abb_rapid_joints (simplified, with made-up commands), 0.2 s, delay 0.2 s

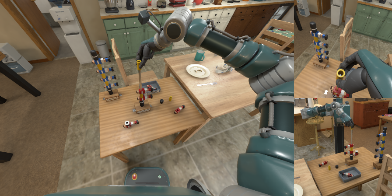R joints 98 39 -79 102 88 -62 58, 551 36 389, -17 43 -89, 95 31 -3, 14, tips 14 29 125, 23 58 126, 6 58 125, -10 41 59, -21 40 53. Torso joints 638. Base. Head 0 51. Camera 129 -2 654, 62 1 -78, 1 -100 0
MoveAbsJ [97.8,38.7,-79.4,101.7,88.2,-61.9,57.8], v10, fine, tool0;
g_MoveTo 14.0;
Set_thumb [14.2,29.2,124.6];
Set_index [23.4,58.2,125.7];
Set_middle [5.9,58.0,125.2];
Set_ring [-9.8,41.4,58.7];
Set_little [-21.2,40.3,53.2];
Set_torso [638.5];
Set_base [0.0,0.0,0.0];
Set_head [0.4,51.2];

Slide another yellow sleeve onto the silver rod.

MoveAbsJ [90.3,40.5,-84.9,105.3,79.3,-53.3,60.1], v300, fine, tool0;
g_MoveTo 0.0;
Set_thumb [14.9,35.6,123.5];
Set_index [22.6,53.5,124.7];
Set_middle [5.8,56.6,124.7];
Set_ring [-9.9,41.5,58.5];
Set_little [-20.8,40.3,53.1];
Set_head [0.3,51.2];
